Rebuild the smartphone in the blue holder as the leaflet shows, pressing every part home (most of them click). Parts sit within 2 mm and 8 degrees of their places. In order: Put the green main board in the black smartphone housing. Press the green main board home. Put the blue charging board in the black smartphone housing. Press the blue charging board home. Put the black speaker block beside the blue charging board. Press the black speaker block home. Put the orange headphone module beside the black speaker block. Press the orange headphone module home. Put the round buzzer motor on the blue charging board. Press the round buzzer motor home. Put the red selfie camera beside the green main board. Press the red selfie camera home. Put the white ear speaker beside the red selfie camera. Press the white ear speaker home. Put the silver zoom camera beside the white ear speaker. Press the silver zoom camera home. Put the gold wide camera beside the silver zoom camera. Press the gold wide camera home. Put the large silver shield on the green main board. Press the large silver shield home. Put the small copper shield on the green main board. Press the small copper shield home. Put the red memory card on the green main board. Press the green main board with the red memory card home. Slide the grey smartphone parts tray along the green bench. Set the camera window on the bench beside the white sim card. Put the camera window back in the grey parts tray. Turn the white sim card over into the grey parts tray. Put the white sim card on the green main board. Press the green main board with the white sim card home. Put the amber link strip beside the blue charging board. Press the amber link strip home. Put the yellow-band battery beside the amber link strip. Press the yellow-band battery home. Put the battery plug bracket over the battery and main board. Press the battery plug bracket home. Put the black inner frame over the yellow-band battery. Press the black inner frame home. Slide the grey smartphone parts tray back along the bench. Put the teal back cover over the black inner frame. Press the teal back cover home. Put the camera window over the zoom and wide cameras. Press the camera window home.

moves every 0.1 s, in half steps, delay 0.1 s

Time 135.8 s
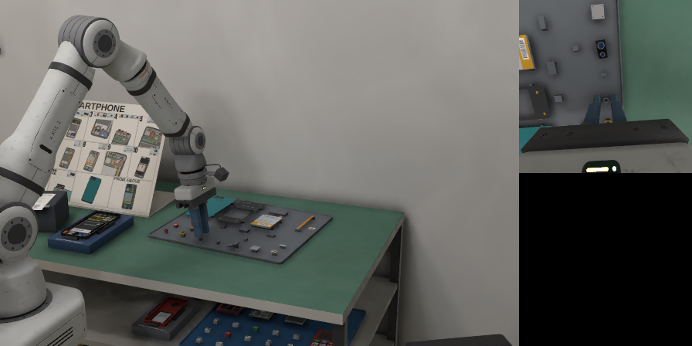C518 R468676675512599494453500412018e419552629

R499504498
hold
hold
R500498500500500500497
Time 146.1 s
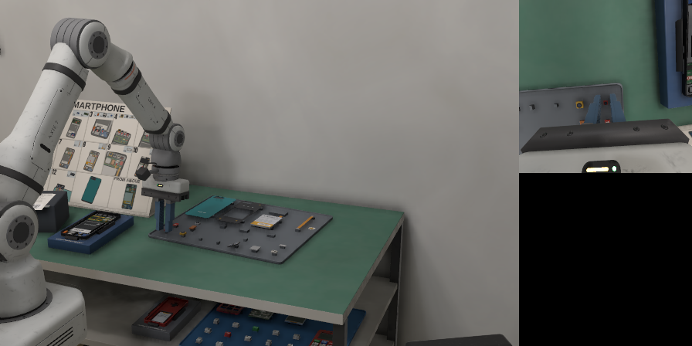C518 R443677685493599487411500546016e413554636

R500498500502500499497
R500498500502500499496
hold
R500500500500500500497
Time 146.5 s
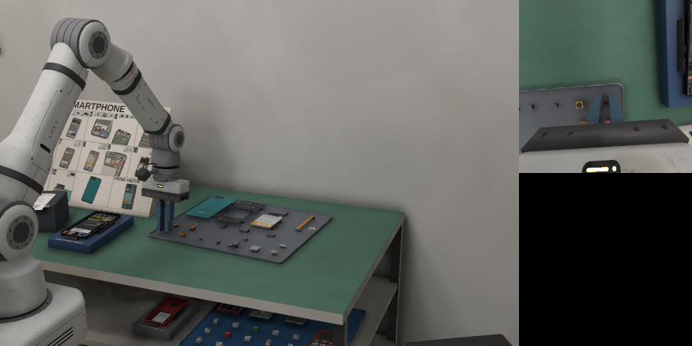C518 R443677686494599488411500546012e413553636

hold
R499500498500500500497
hold
R500500500
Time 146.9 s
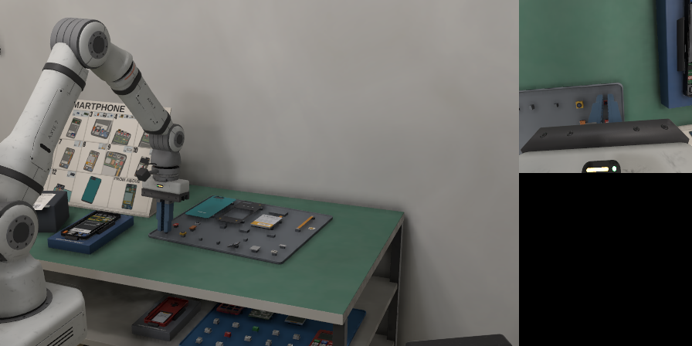C518 R443677685494599488411500546007e413553636

hold
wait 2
R500490500
R500476500
R497460499
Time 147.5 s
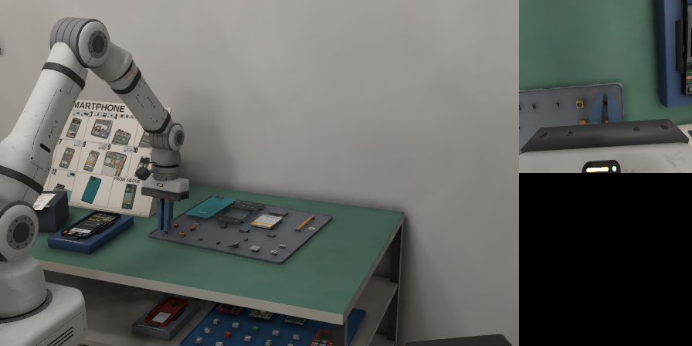C518 R443675686494599488411500546007e412553635

R490452503499500498500
R466456514497498495500
R438468521494496490500
R421484527493494485500
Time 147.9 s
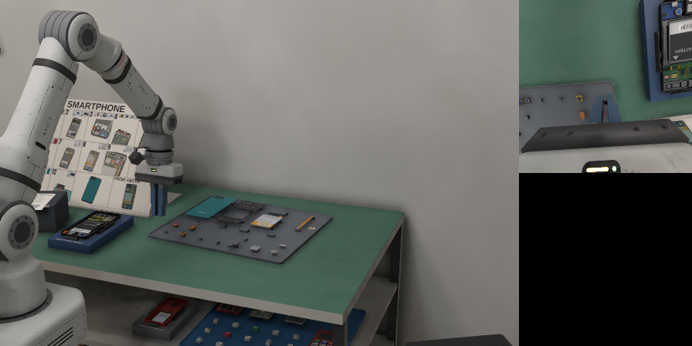C518 R436666688498599486411505545007e405548632

R414494531492494484500
R412498532492494484500
R414502531492494484500
R427508526494496487500
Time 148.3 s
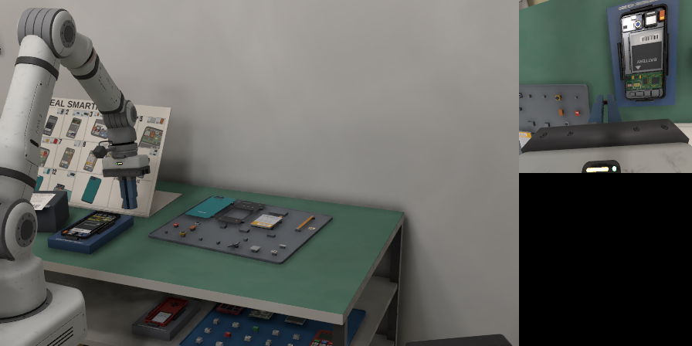C518 R417665695512597480410519540007e393548637

R444514520495496491500
R468522510497498495500
R488526503
R498522501
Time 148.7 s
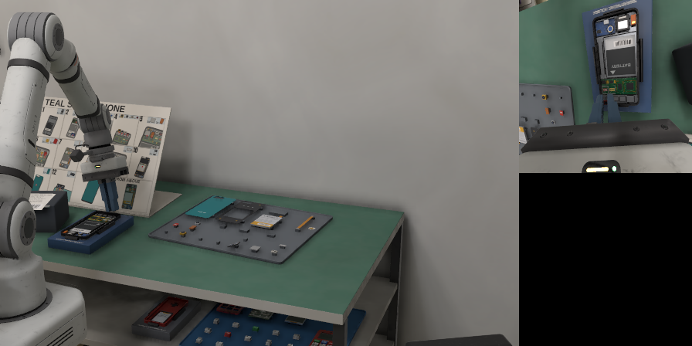C518 R409669698517596478411524538007e389551641

R500514500
R500506500
hold
hold
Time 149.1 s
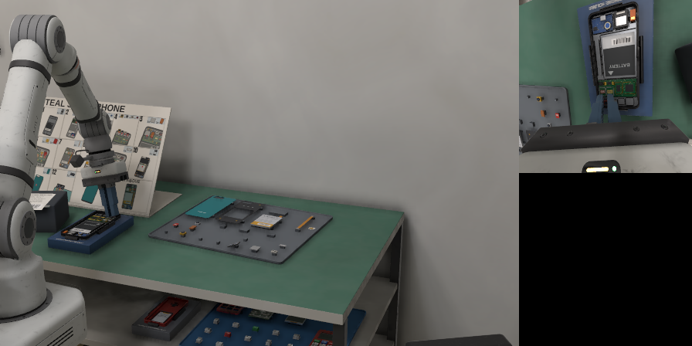C518 R409671698517596478411524538007e389552643

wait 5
R500502500
hold
hold
hold
R500500500500500500505
hold
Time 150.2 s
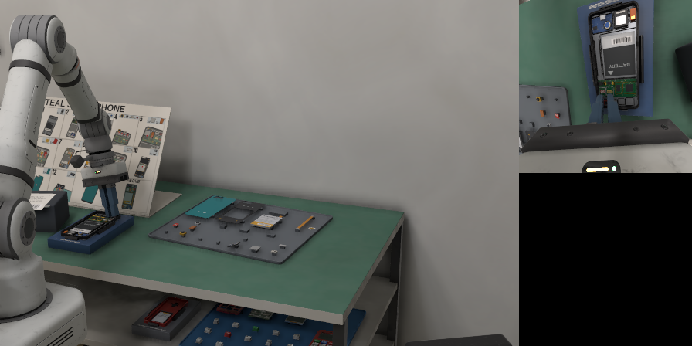C518 R409672698517596478411524538007e389552643

hold
hold
R500496500
R499490498
R499488498
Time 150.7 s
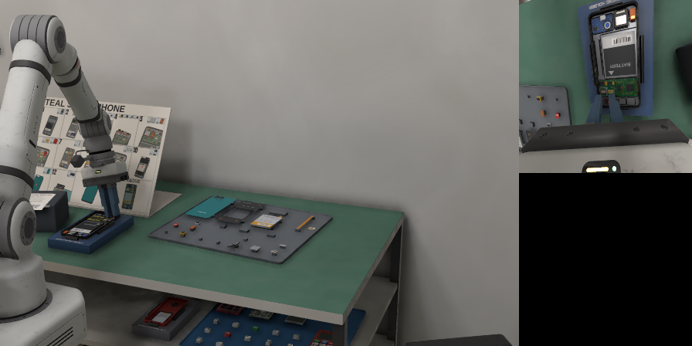C518 R409671698517596478411524538012e389552643

hold
hold
hold
R502500503511498510496
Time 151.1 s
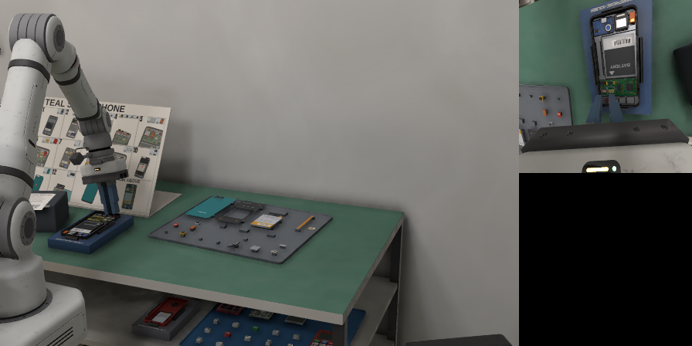C518 R409670698517596478411524538012e389551642

R501502506524496520500
R502502503531496523500
R500502504527496521497
R500506504517498513500
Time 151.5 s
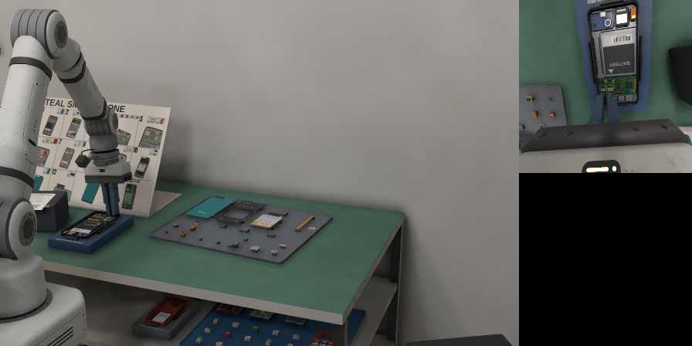C518 R409670699505600493408508539006e392548637

R501508502
R500508500
R499506498
R500504500
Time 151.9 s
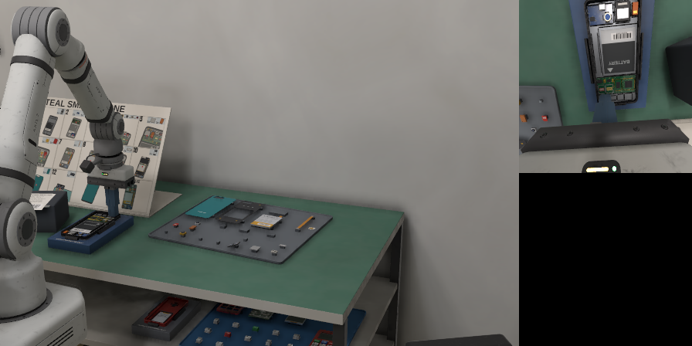C518 R409672699500600500407500538000e393547635

hold
hold
R500492500
R502478499
R507470496
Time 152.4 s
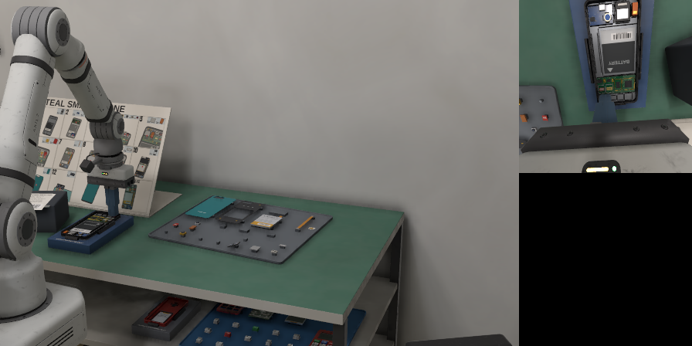C518 R409670699500600500407500538000e393547634

R518470491500500500522
R546478479
R573488465500502500500
R589494458
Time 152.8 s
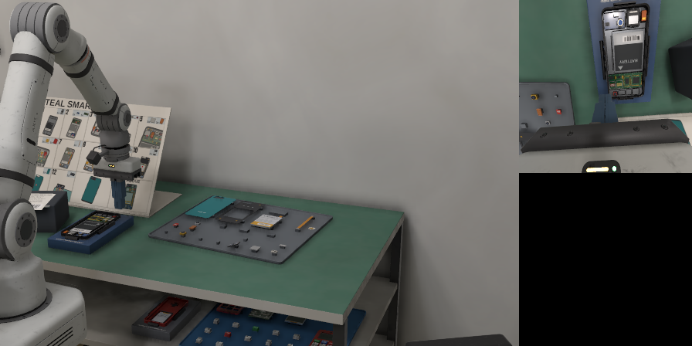C518 R416665696500600500408500538004e395545630

R593498457500502500500
R595500456500504500500
R595500456
R595500456499502498500
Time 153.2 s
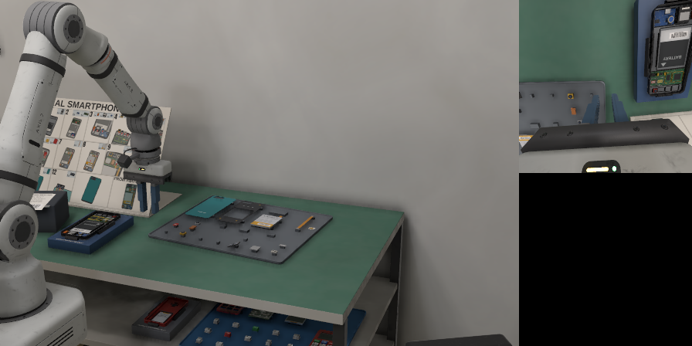C518 R439665685499600501409499540022e405544625

R595500456499502498500
R597500455499504498500
R597500455
R595500456499502498500
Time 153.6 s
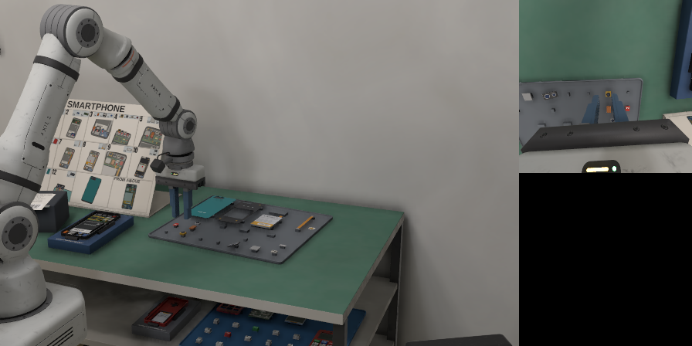C518 R458665677499600501409499542022e412545622

R595500456
R595498456500504500500
R595500456
R595500456499502498500
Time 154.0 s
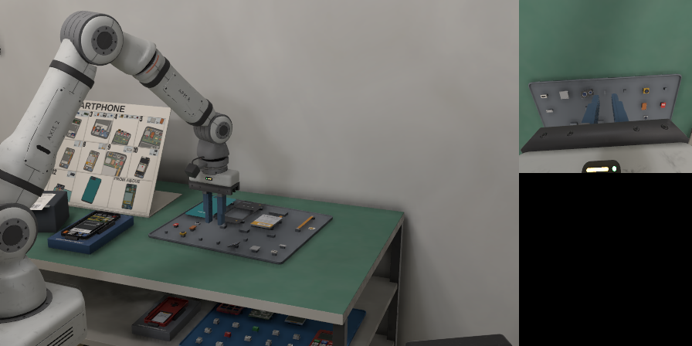C518 R479665667499600501410499544022e422548619

R595500456499502498500
R595502456499504498500
R592506458
R579512464
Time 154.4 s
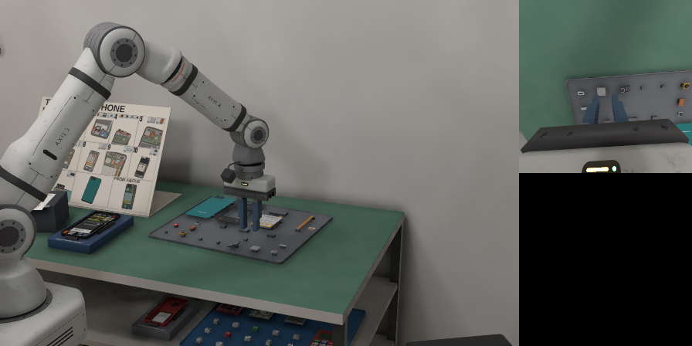C518 R499665657499600500411499546022e433554616

R562520472500502500500
R535530484
R513536494
R502530499501500497500
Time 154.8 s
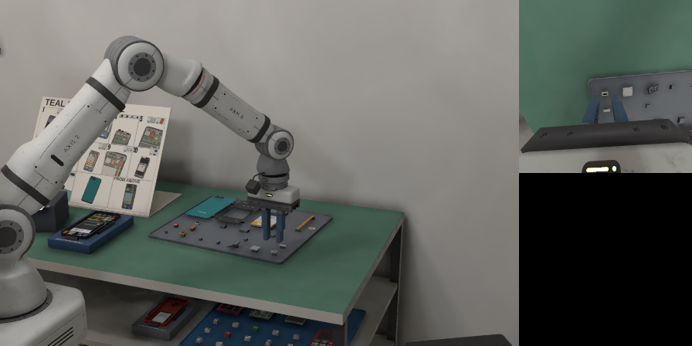C518 R510671652499600500411499546022e443561615

R500520500
hold
hold
R500500500
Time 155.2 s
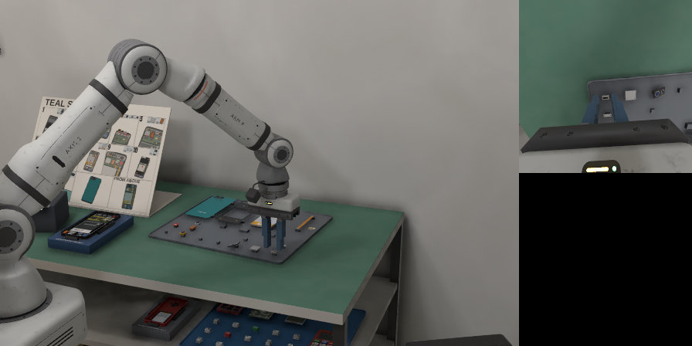C518 R511674652500600501411500546022e444562616

hold
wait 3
R500506500
R500514500
R499514498
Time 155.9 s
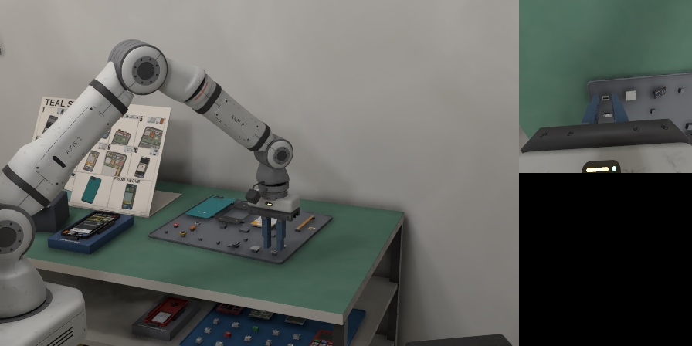C518 R511676652500600501411500546022e444563616

R499510498
R500504500
hold
R500498500500500500497
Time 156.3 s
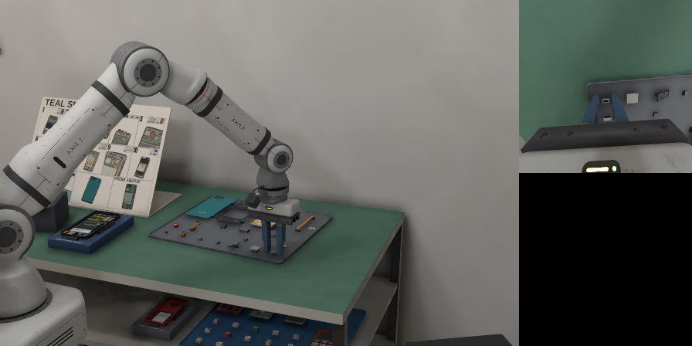C518 R511677652500600501411500546022e445563616

R500500500500500500496
R500500500
R500500500500500500497
hold
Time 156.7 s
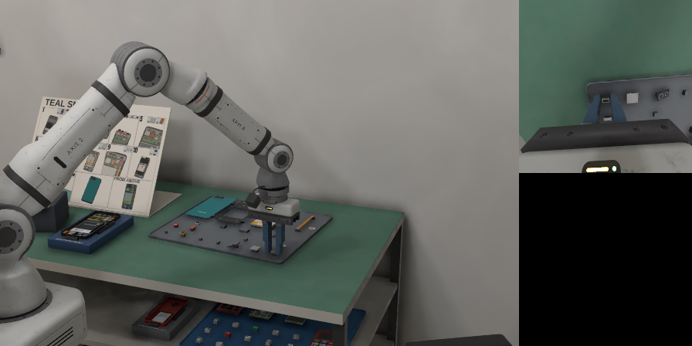C518 R511677652500600501411500546015e445563616

R500500500500500500497
hold
hold
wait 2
R500486500
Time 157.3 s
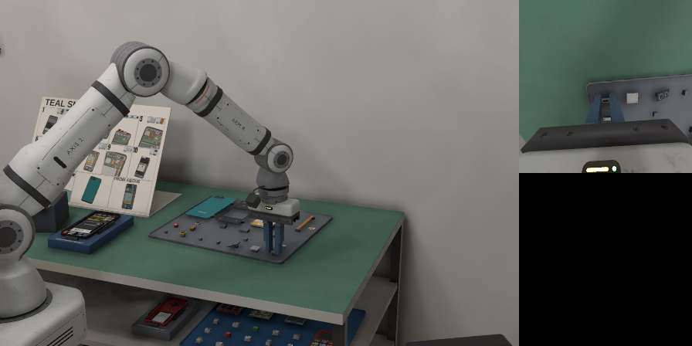C518 R511677652500600501411500546013e445563616

R498472501
R494458501
R487450506
R459458518
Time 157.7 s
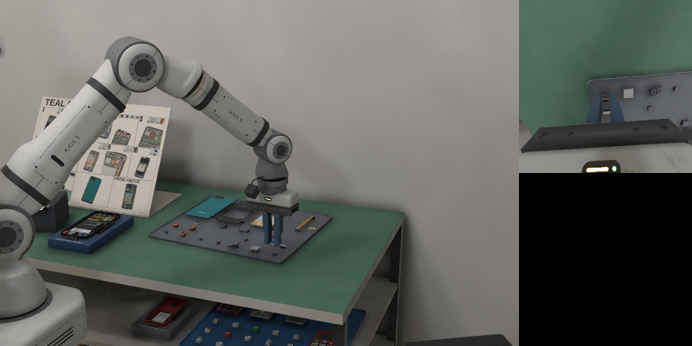C518 R509669653500600501411500546013e441559615

R428470532499498498500
R410484541
R405494544499496498500
R405498544499496498500
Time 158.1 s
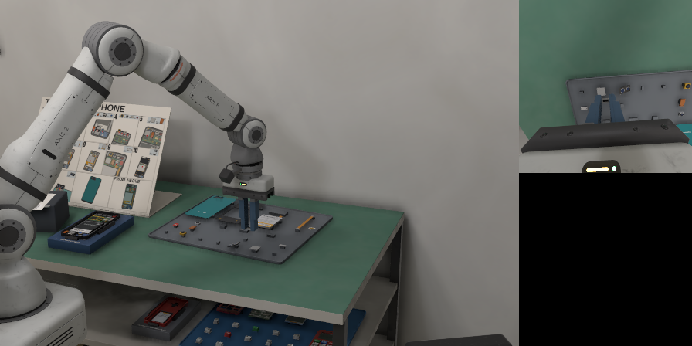C518 R492665661502600500411501545013e429552617

R403498545
R402498543499498498500
R402500543
R403500545499496498500
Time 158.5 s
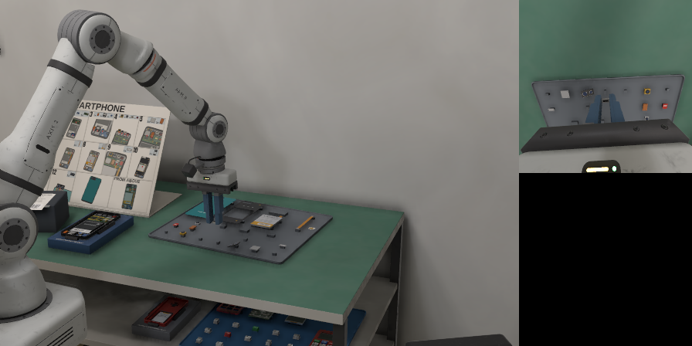C518 R470665671503600499410504544013e418547620

R405500544
R403500545500498500500
R403500545500498500500
R403498545499496498500
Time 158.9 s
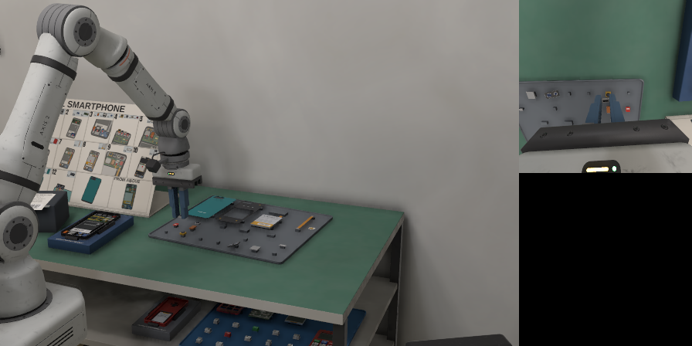C518 R452665679505600498409505542013e410545623

R405498544
R402500543500498500500
R402500543499498498500
R403500545
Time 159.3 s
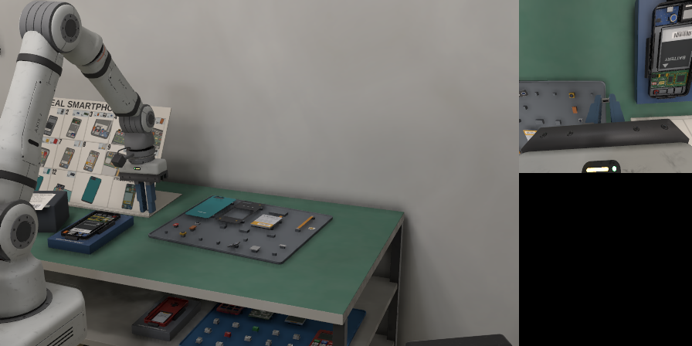C518 R431665689506600498409507540013e401544626

R407502543500498500500
R414506540498496501500
R426508533
R451516523500498500500
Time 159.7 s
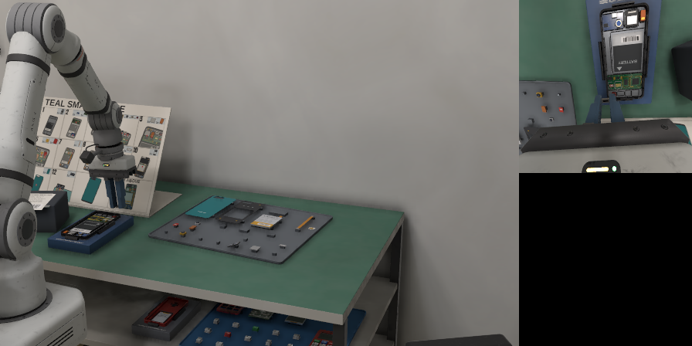C518 R411665698508600496408508538013e392545631

R476524510
R493522504
R498516501
hold
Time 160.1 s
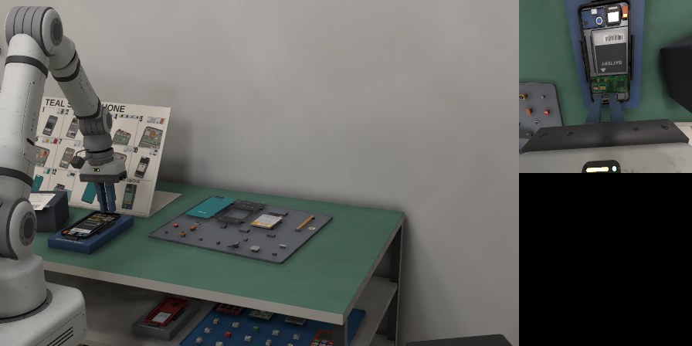C518 R406670700508600497408508537013e390547636

hold
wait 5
R500502500
R500506500
R500506500502500499500
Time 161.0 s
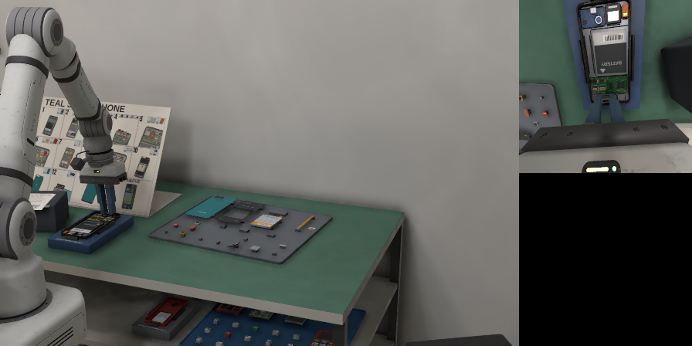C518 R406671700508600497408508537013e390548636

R500506500
hold
hold
hold
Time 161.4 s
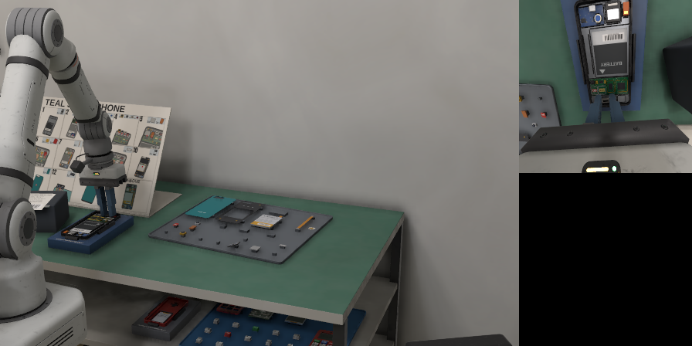C518 R406672700508600497408508537013e390548637

hold
R500498500500500500504
hold
R500498500
R500494500
